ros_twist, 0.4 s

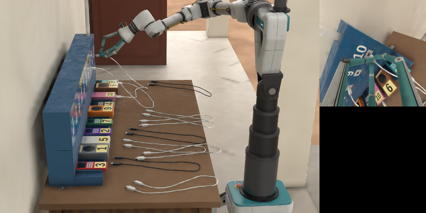R 775 -394 207, 78 -2 -62, -62 3 -78, 5, tips 0 -4 195, 12 2 198, -11 2 198. Base. Camera 671 2198 1052, -7 -91 -40, -100 7 0

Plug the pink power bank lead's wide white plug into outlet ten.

twist: {linear: {x: 0.022, y: -0.001, z: 0.002}, angular: {x: -0.02, y: 0.02, z: 0.00}}
gripper: {position: 0.000}
thumb: {thumb_x: 0.000, thumb_y: 0.000, thumb_z: 0.000}
index: {index_x: -0.002, index_y: -0.001, index_z: -0.002}
middle: {middle_x: 0.000, middle_y: 0.003, middle_z: 0.000}
cmd_vel: {linear: {x: 0.000, y: 0.000}, angular: {z: 0.000}}
